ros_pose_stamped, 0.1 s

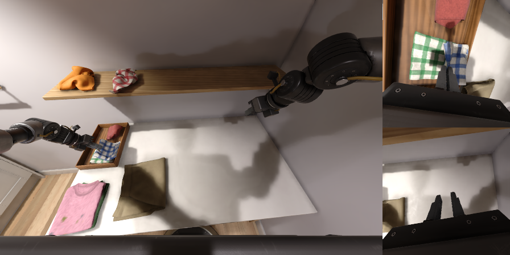R 537 -252 1171, 51 14 -85, 26 -96 0, 23. L 556 557 873, 24 -35 -91, 8 -92 38, 3. Base. Head 0 48. Camera 129 0 1525, 67 0 -74, 0 -100 0
right_pose: {position: {x: 0.5366, y: -0.2520, z: 1.1714}, orientation: {x: -0.952, y: -0.128, z: -0.275, w: 0.037}}
right_gripper: {position: 0.0226}
left_pose: {position: {x: 0.5558, y: 0.5573, z: 0.8733}, orientation: {x: 0.974, y: 0.061, z: 0.113, w: 0.186}}
left_gripper: {position: 0.0033}
base: {forward: 0.0000, left: 0.0000, turn_left: 0.000}
head: {pan: -0.001, tilt: 0.837}

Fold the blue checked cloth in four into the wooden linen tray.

right_pose: {position: {x: 0.5368, y: -0.2522, z: 1.1712}, orientation: {x: -0.952, y: -0.128, z: -0.274, w: 0.037}}
left_pose: {position: {x: 0.5545, y: 0.5689, z: 0.8640}, orientation: {x: 0.970, y: 0.063, z: 0.114, w: 0.208}}
left_gripper: {position: 0.0036}
base: {forward: 0.0000, left: 0.0000, turn_left: -0.001}
head: {pan: -0.003, tilt: 0.838}
